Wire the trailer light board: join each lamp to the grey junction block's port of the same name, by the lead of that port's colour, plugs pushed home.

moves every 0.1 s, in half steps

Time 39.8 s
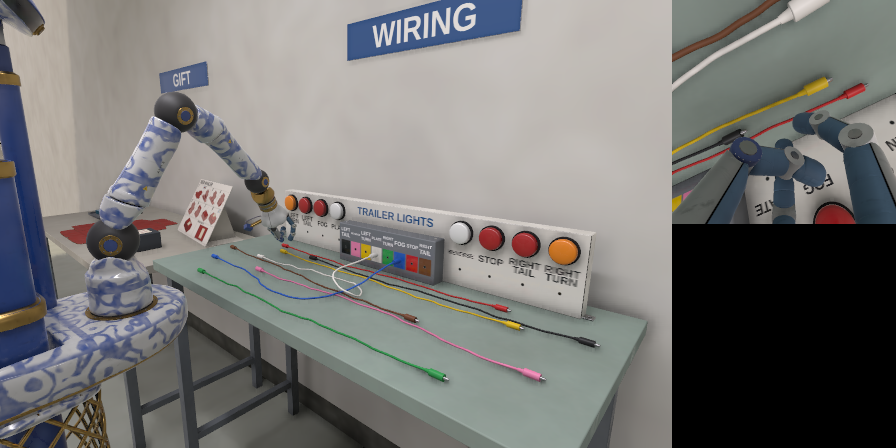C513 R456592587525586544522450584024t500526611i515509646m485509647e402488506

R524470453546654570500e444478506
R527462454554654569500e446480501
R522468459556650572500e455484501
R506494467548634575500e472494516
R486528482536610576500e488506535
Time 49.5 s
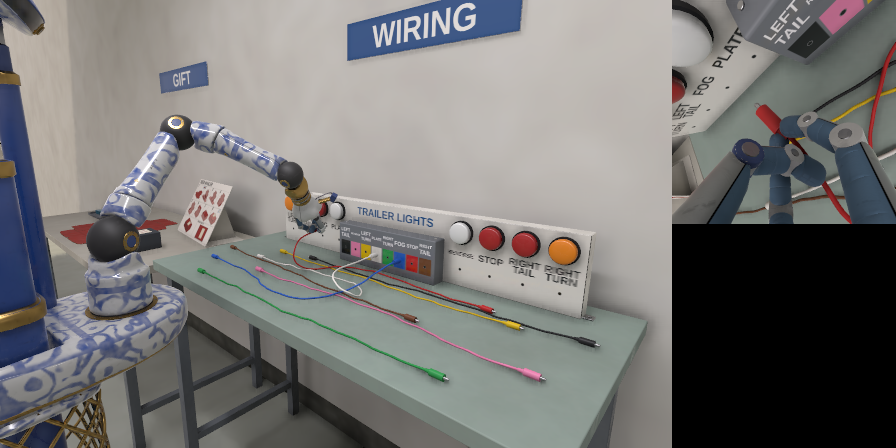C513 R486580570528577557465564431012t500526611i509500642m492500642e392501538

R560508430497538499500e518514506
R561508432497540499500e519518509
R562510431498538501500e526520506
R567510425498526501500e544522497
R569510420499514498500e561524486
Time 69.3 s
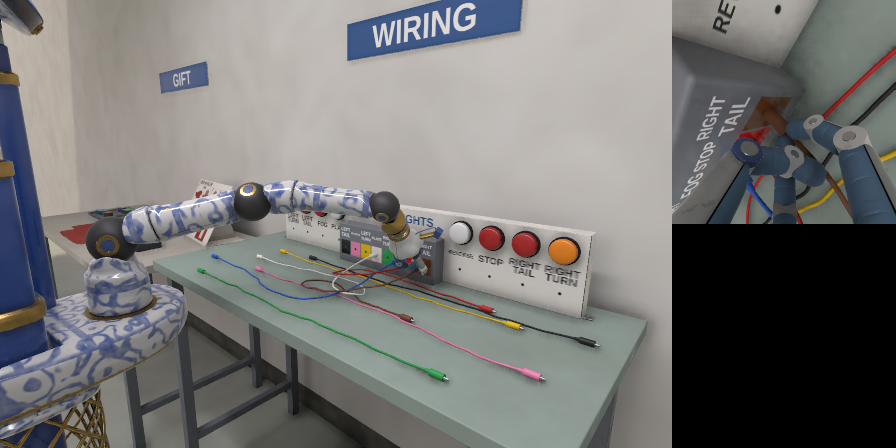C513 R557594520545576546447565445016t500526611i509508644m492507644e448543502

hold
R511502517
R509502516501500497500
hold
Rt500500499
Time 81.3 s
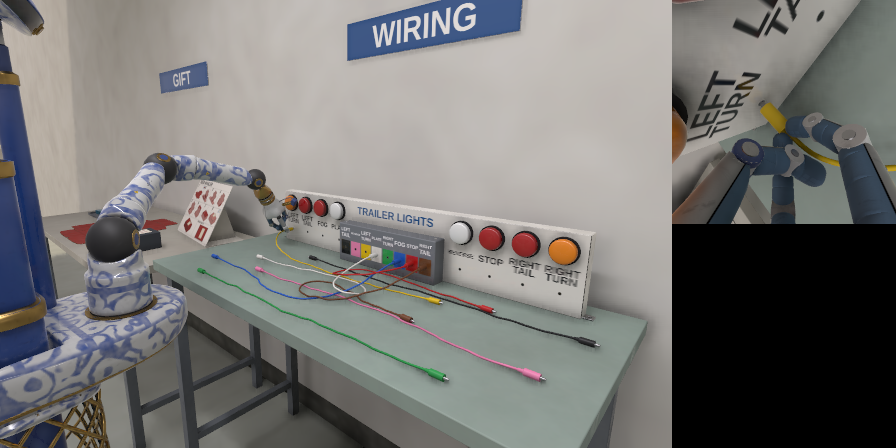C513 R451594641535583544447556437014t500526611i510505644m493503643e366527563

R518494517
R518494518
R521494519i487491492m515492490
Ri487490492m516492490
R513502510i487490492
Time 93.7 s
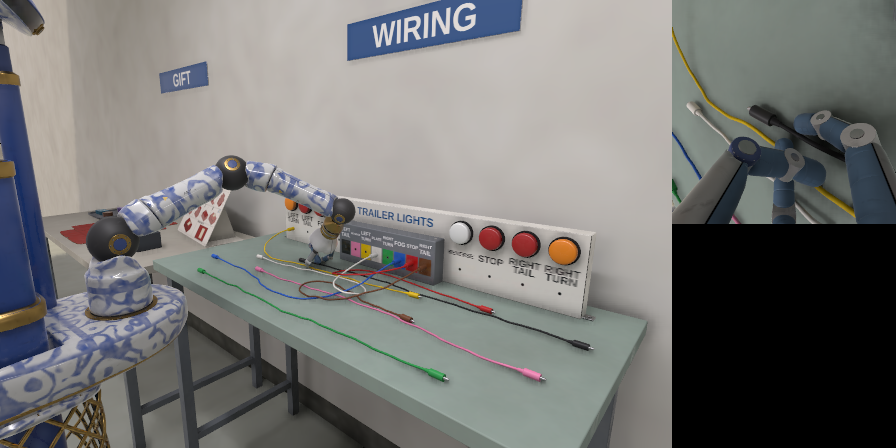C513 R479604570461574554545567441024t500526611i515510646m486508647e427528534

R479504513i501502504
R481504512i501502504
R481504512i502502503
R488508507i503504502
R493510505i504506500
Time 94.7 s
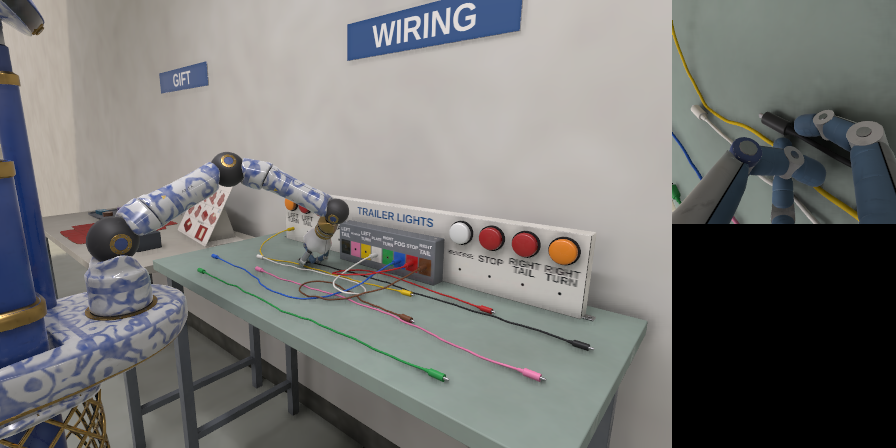C513 R474605573460574554545567441024t500526611i516510642m486507645e424526536

R498506501
R498504501
R498502501i498495504m499501501e497504508
R498502505i495490502
R496506510i494487501m501499500
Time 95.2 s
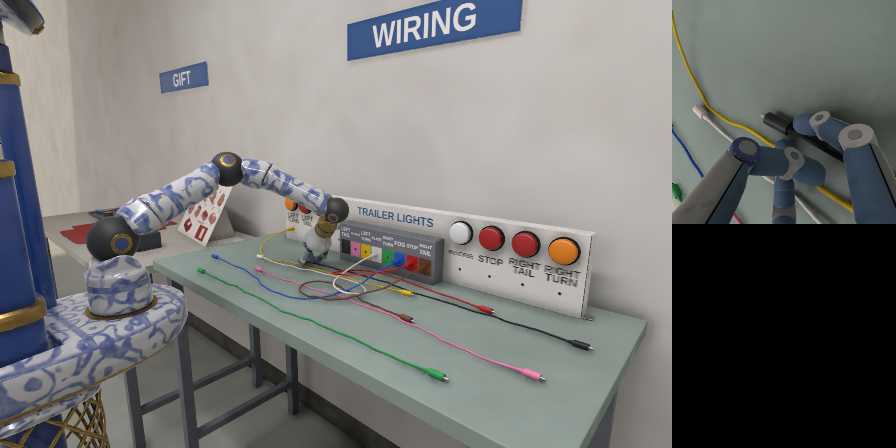C513 R475604573460574554545567440024t500526612i514508647m485509647e424526537

R495508509i497492500
R497508503i501502500m501501501
R499508503i504509499m500503501
Ri507516499m499507502
Ri506517498m498511503
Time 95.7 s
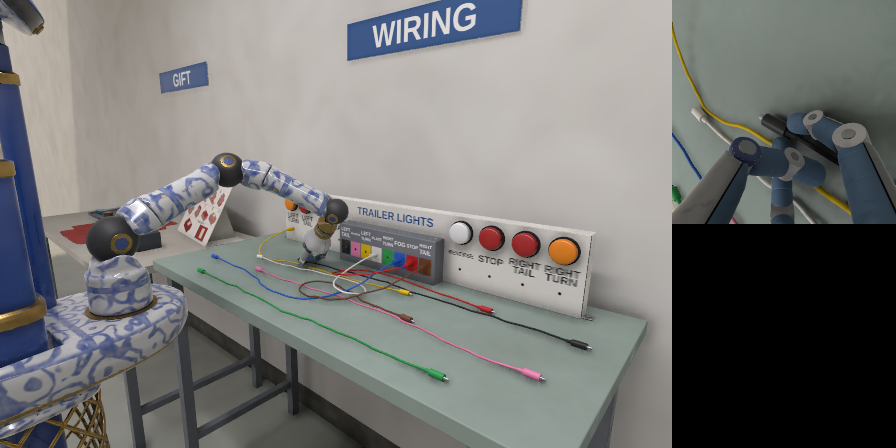C513 R474605574460574554544567441020t500526611i513506646m486505646e424527537

Ri507518498m496514503
Ri507518500m495516503
R502508499500500500500i507514505m493516503
R502510499i500505505m492516503
Ri493495503m491515504
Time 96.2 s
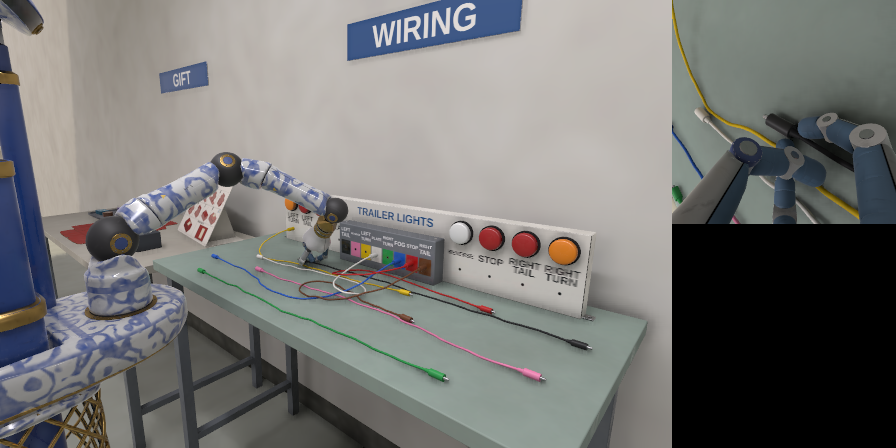C513 R474604574460574554545567441026t500526611i515514643m485510646e424526537

Ri491489501
hold
Ri506498502m500500501
Ri512503503m501500502
Ri518508504
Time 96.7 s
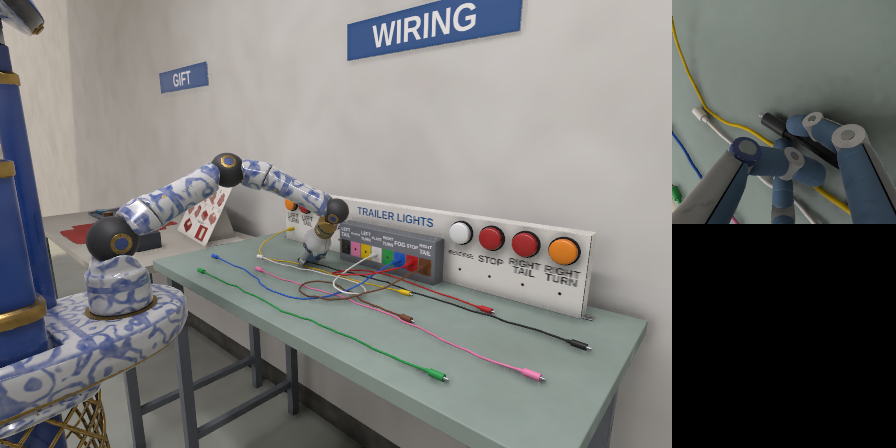C513 R474605574460574554544567441021t500526612i513505646m486506646e424527537

Ri508506502m499505504
Ri505510502m497509504
Ri483496495m516495492
Ri479493490m523491484
Ri481493491m522491485
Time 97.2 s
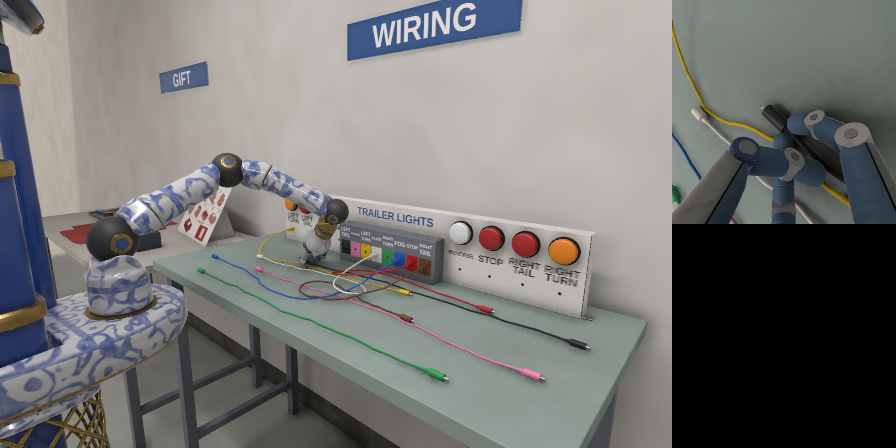C513 R474605574460574554545567441013t500526611i511504645m494502643e424527537

Ri487498494m515495490
Ri486500494m513500493
Rm512500494
hold
Ri486499493
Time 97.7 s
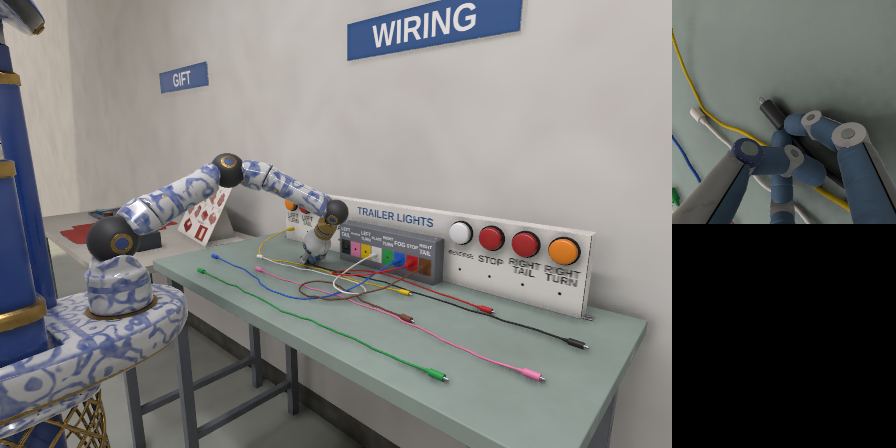C513 R474606574460574554545567441012t500526612i511503644m495500642e424527537

Rm511499494
hold
hold
R501478497500506500500
R502454495500512500500
R501440493498522501500
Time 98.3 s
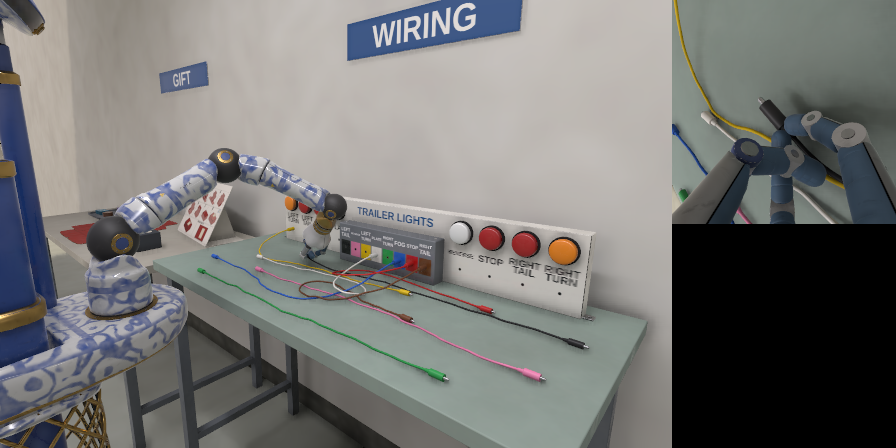C513 R474599574464574556541567438012t500526611i511503644m495500642e422523536

R499438498498532501500
R493438509498538501500
R487444521498538501500e437444504
R478460537498538501500e432454513
R472478548498538501500
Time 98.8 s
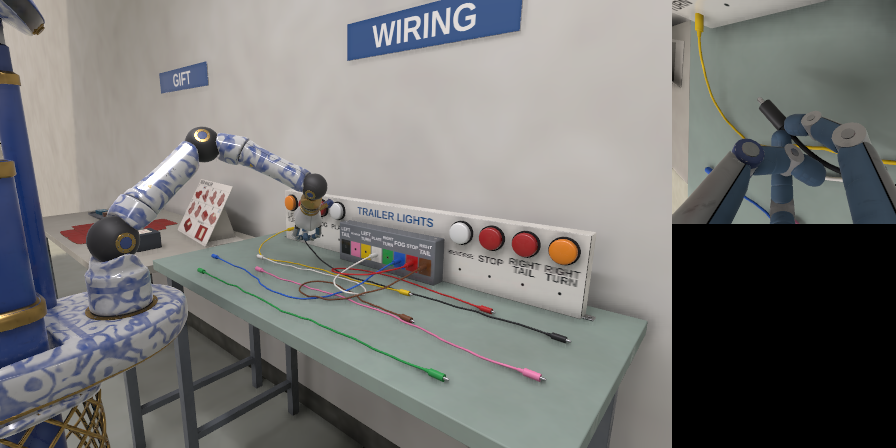C513 R472586579484575564517566427012t500526612i511503644m495500642e408509537

R466490555498538501500
R467496557497538499500
R465498558497538499500
R466500559498538501500
R467500557498538501500e431488516
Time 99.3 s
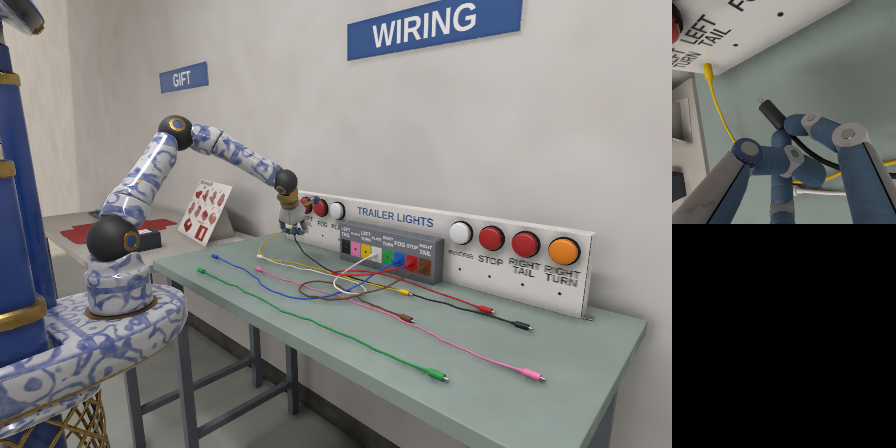C513 R464586594506576564491565424012t500526611i511503644m495500642e390501539

R468500559498538501500e429494516
R466500559497538499500e431496516
R466502559497538499500e435502516
R472506559498538501500e440512522
R478512561498538501500e445526534
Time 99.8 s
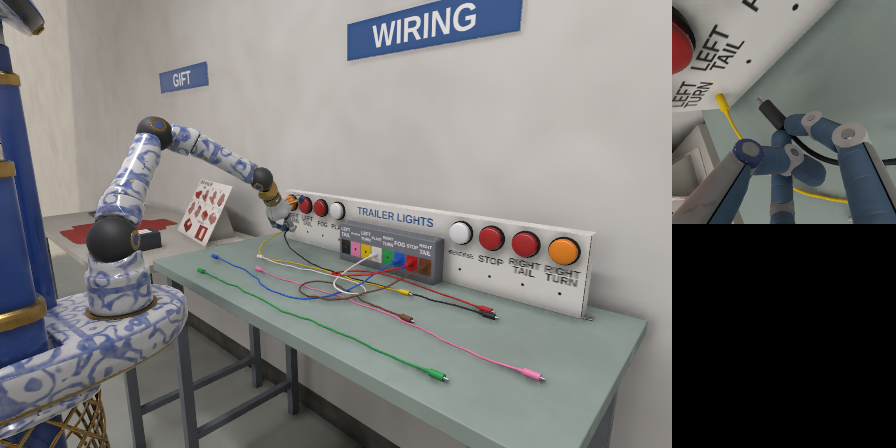C513 R456587609527578557465563431012t500526612i511503644m495500642e373501544

R492522560498538501500e453540543
R502532553497536499500e464554549
R514536540499528498500
R518532527500518500500
R514520514500510500500
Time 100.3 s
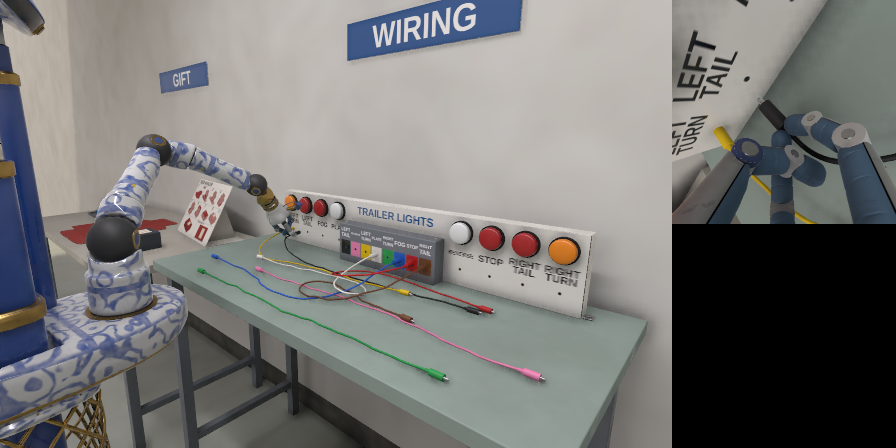C513 R459594620540578547449562440012t500526611i511503644m495500642e366513555

hold
hold
hold
hold
hold
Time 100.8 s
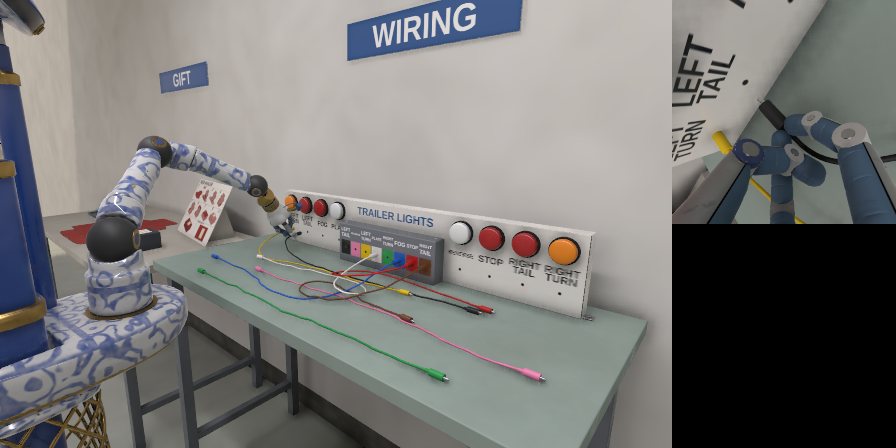C513 R459595620541578547449562441012t500526612i511503644m495500642e366515556

R507498506501500502500
R516496513500500504500
R519496516
R517498515
R512500513
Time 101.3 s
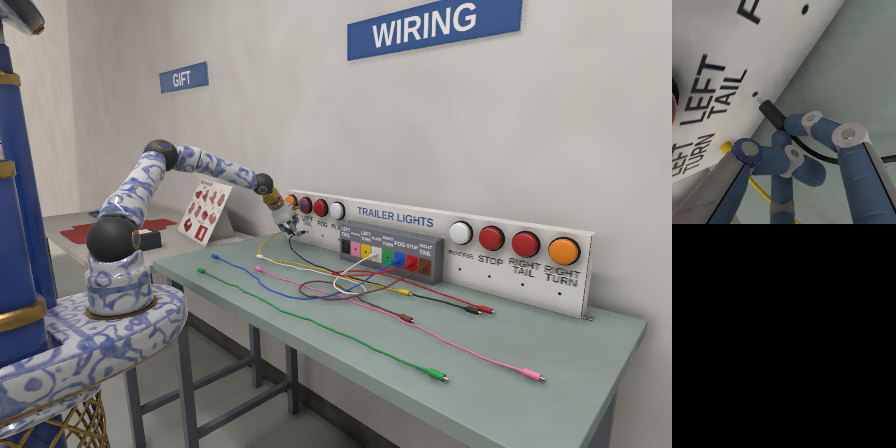C513 R463594624540579547448561441012t500526611i511503644m495500642e370517558

R509504511
R506504510
R506502508
R508498510
R512494513
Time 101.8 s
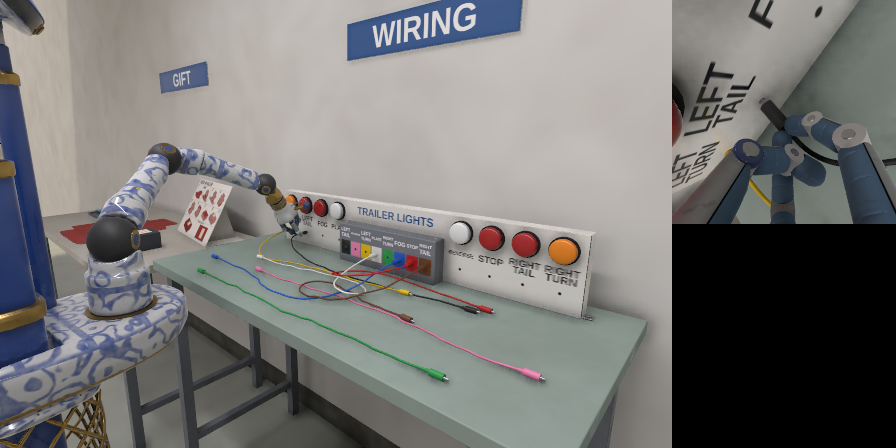C513 R465595626540579547448561441012t500526612i511504644m495502642e372520559

R514492514500500500500
R517494515
R520494518
R518496518
R515498515
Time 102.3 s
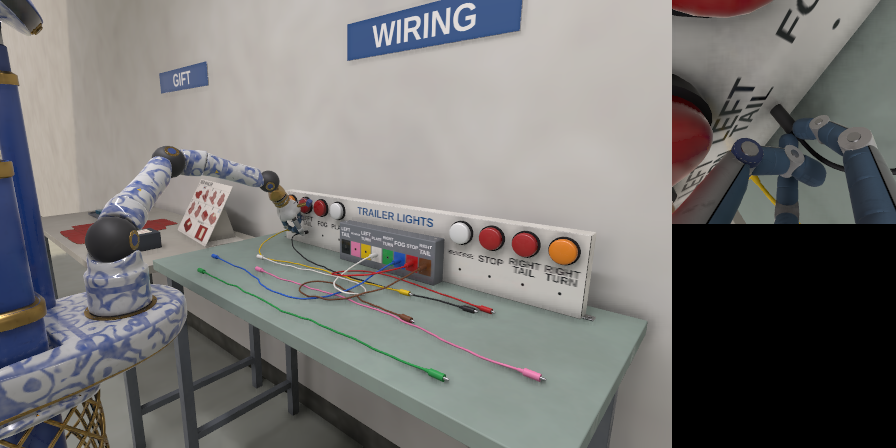C513 R467593629539580546447560440019t500526611i511512645m494509644e374522560

hold
hold
hold
R507504506
R501506502
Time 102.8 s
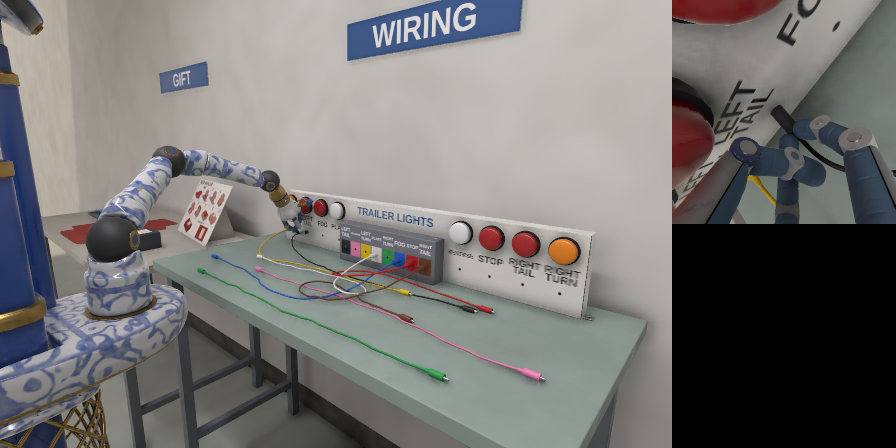C513 R467593628539580546447560440019t500526611i511512645m494508644e375522560

R497508497
R495506493
R497504497
Ri487496493
Rm512497493
hold
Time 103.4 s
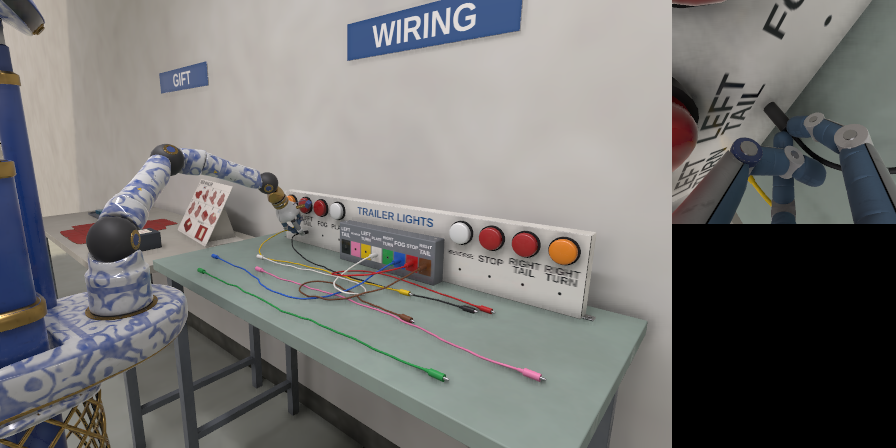C513 R466594627540579547448561441014t500526612i511506644m494503643e373521559

Ri505503500m494504501
Ri510506499m487508500
R500500500t500500499i513507498m488507498
Ri510506499m488507500
Ri500500502m497502503
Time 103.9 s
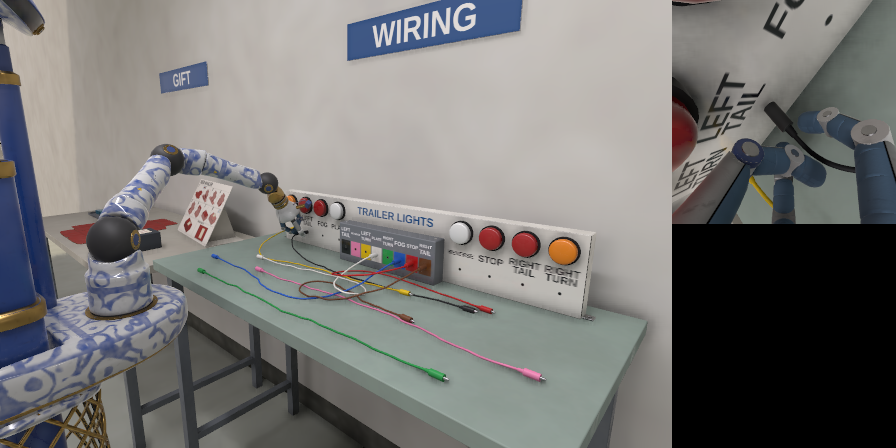C513 R466594628540579547448561441030t500526611i521512643m483509642e373521559

Ri495498503m501500504
Rt500500501i493497503m504498503
hold
Ri497498501
hold
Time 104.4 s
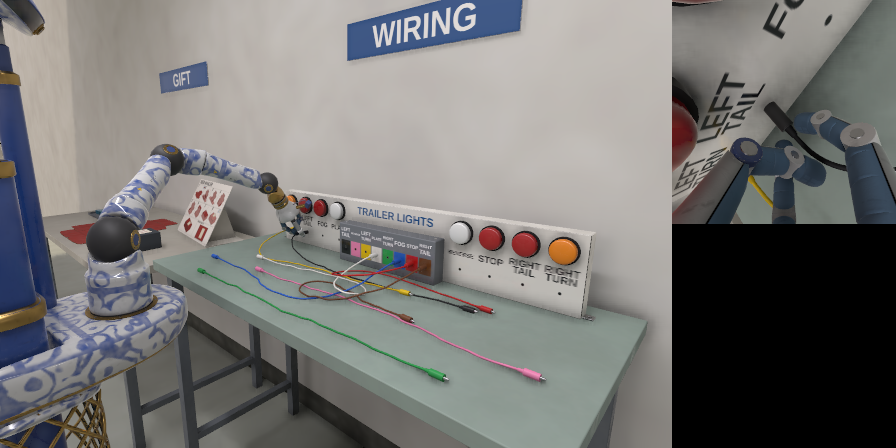C513 R466594627540579547448561441025t500526611i516509647m485509646e373521559

hold
R491482489500496500500e491486493
R481462475500490500500e485464480
R476450458502478499500e495440461
R477454445502468499500
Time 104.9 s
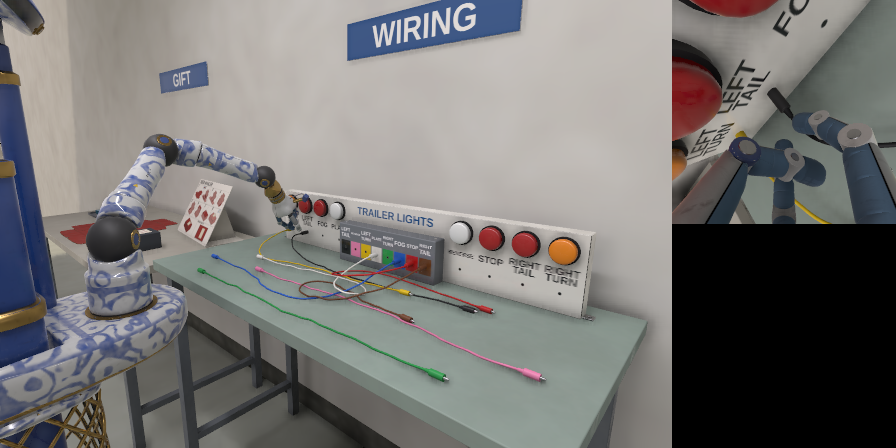C513 R462586621535578552455562436024t500526612i515509647m485509646e371513555

R481468432503462501500
R484480424501462502500
R490494418500462500500
R491502415502462499500
R493504414503460501500e536476461
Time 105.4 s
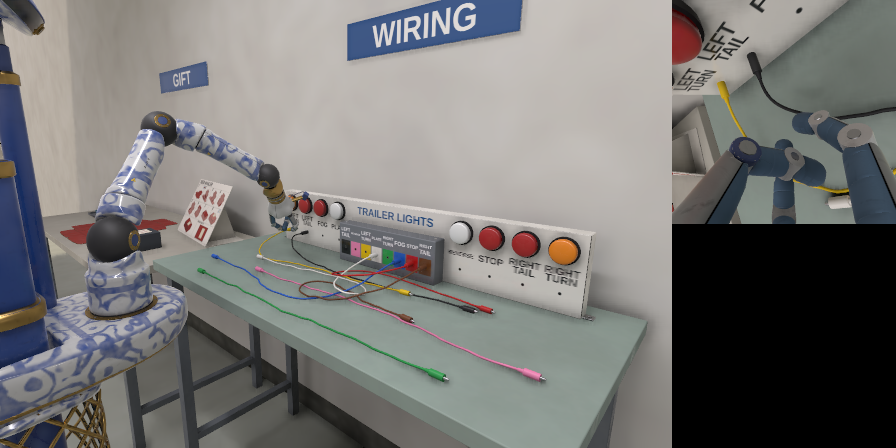C513 R458583601515577562479563426024t500526611i515508647m485509646e378498540

R493504414503460501500
R494504416500460500500
R494506416500460500500
R495506414500460500500
R495506414501462502500
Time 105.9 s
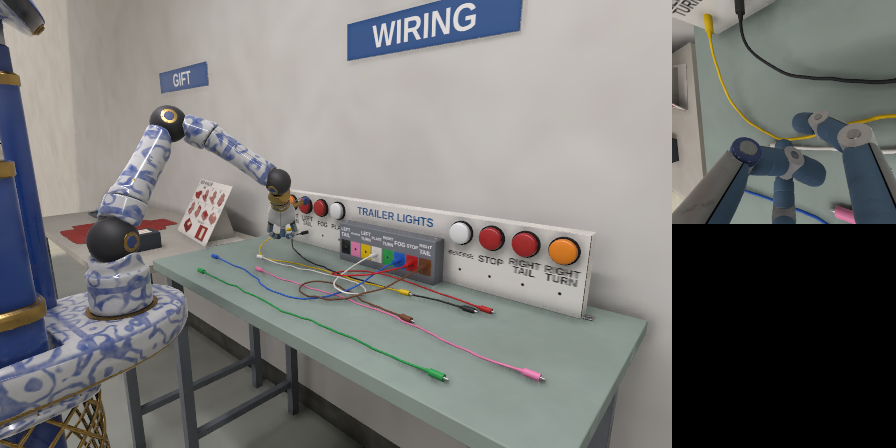C513 R455584579493576564507565424024t500526612i515508647m485509646e388495532

R493506414501462502500
R494506416501460502500e544510491
R494506416500460500500e544514493
R493508414500460500500
R493508414500460500500
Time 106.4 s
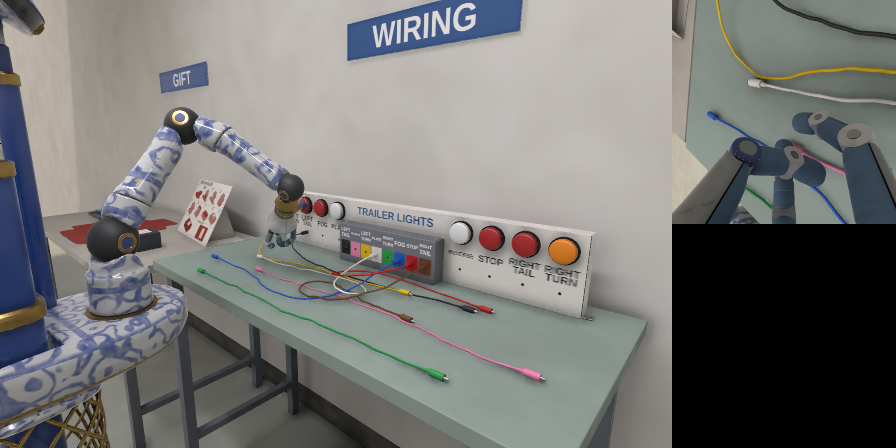C513 R452586557472575559532566432024t500526612i515508647m485509646e399497528

R493512419501460502500
R489528431501462502500
R485542448501466502500
R486548476500474500500
R490544497500484500500
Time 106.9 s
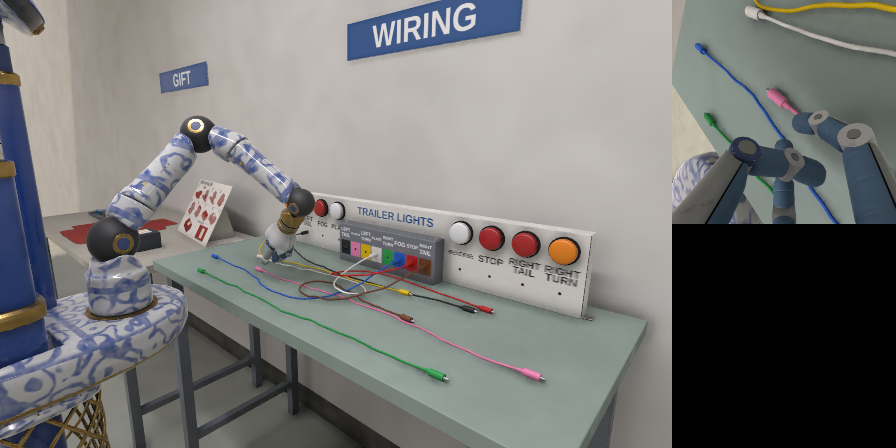C513 R448595544455574550550567445024t500526611i515508647m485509646e409502527

R495526504
hold
R500500500
hold
R497502503
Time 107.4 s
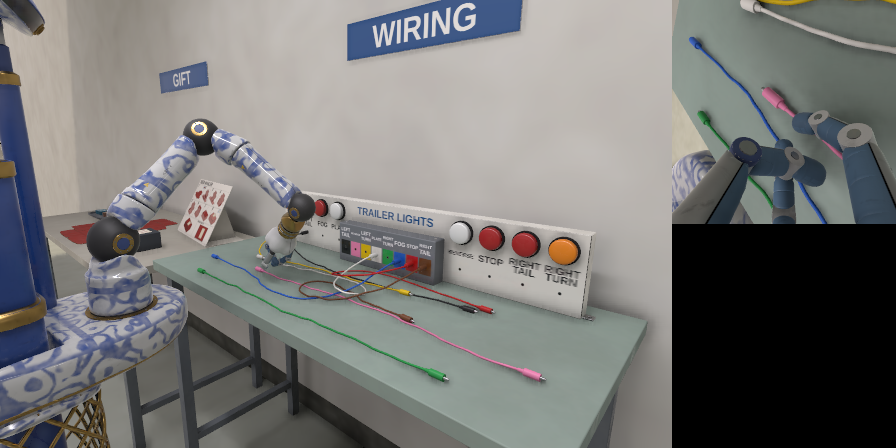C513 R448597545455574549550567445024t500526611i515508647m485509646e411504528

R483508518500494500500e491504515
R470518532500490500500e486506523
R465528536500492500500
R470530527500494500500
R483528516
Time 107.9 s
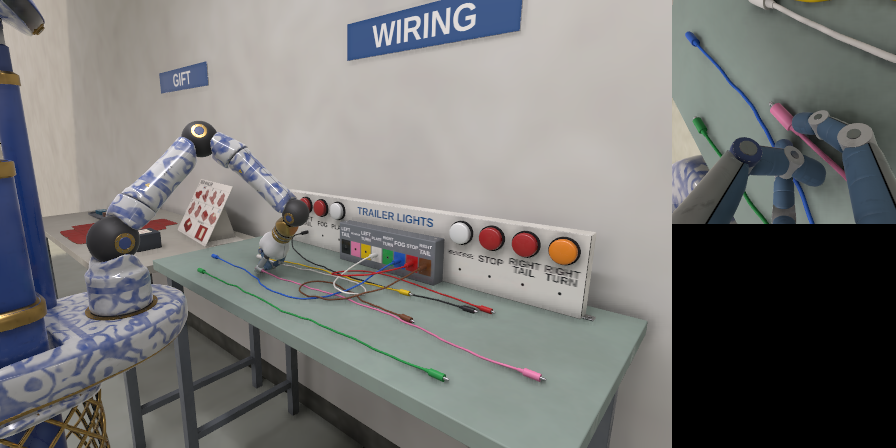C513 R441603552452574546554567449024t500526612i515508647m485509646e408505533

R493524509
R499514503
Ri501504501m500503502
Ri502508503m499507504
Ri503511504m499510505
